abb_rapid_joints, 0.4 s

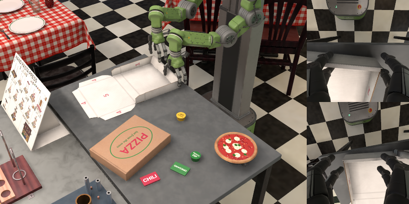R joints -16 -21 74 61 119 150 54, 455 -88 79, 0 1 -100, 16 99 1, 111, tips 19 -64 147, 18 64 146, -18 59 148, -18 -46 149. L joints -13 -13 59 63 53 -140 -25, 480 108 32, 1 1 -100, 2 100 1, 115, tips 18 64 147, 18 -67 145, -18 -68 146, -18 56 148. Torso joints 684. Base. Camera 1530 1422 1241, -44 -64 -63, -81 58 -3
T_ROB_R: MoveAbsJ [-16.2,-21.1,74.2,60.6,118.9,149.6,54.1], vmax, fine, tool0;
T_ROB_R: g_MoveTo 111.4;
T_ROB_R: Set_thumb [18.6,-63.5,146.7];
T_ROB_R: Set_index [18.4,63.9,146.3];
T_ROB_R: Set_middle [-18.4,59.1,147.9];
T_ROB_R: Set_ring [-18.4,-46.3,148.9];
T_ROB_L: MoveAbsJ [-12.9,-13.3,59.5,63.1,53.4,-139.9,-24.5], vmax, fine, tool0;
T_ROB_L: g_MoveTo 115.4;
T_ROB_L: Set_thumb [18.3,63.9,146.9];
T_ROB_L: Set_index [18.4,-67.4,145.3];
T_ROB_L: Set_middle [-18.4,-68.5,145.6];
T_ROB_L: Set_ring [-18.4,56.3,147.6];
Set_torso [683.7];
Set_base [0.0,0.0,0.0];

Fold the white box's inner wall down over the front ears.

T_ROB_R: MoveAbsJ [-16.2,-21.8,76.7,58.1,119.7,148.4,54.7], vmax, fine, tool0;
T_ROB_R: g_MoveTo 111.8;
T_ROB_R: Set_thumb [18.5,-64.1,146.2];
T_ROB_R: Set_index [18.4,64.2,146.3];
T_ROB_R: Set_middle [-18.4,63.8,146.7];
T_ROB_R: Set_ring [-18.4,-63.9,146.7];
T_ROB_L: MoveAbsJ [-13.0,-13.8,60.3,61.4,51.7,-138.7,-26.1], vmax, fine, tool0;
T_ROB_L: g_MoveTo 98.7;
T_ROB_L: Set_thumb [18.3,63.7,146.7];
T_ROB_L: Set_index [18.4,-60.1,147.7];
T_ROB_L: Set_middle [-18.4,-53.5,148.8];
T_ROB_L: Set_ring [-18.4,53.7,149.0];
Set_base [-0.1,0.0,0.0];
